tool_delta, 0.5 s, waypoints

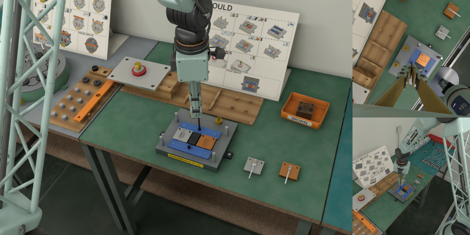R -8 767 771, 0 100 0, -5 0 -100, 3. Base. Camera 1672, -7 72 70, 100 9 0

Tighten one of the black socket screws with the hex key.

R502496501500500594497 B500500500
